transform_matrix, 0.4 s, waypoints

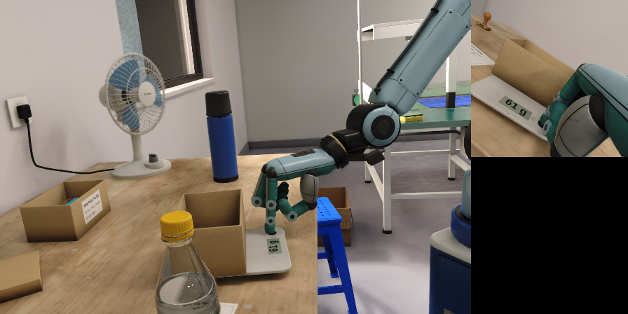R 348 502 759, 5 43 -90, 31 85 42, 0, tips 26 52 96, 20 57 148, 7 52 89, -12 48 79, -26 46 71. Camera -254 818 1062, 89 -38 -24, -42 -90 -10
matrix: -0.949 0.313 0.047 0.348 0.302 0.852 0.427 0.502 0.094 0.420 -0.903 0.759; gripper: 0.000; thumb: 0.026 0.052 0.096; index: 0.020 0.057 0.148; middle: 0.007 0.052 0.089; ring: -0.012 0.048 0.079; little: -0.026 0.046 0.071

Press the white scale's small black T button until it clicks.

matrix: -0.948 0.315 0.043 0.348 0.303 0.856 0.418 0.500 0.095 0.409 -0.908 0.765; thumb: 0.026 0.052 0.095; index: 0.020 0.049 0.145
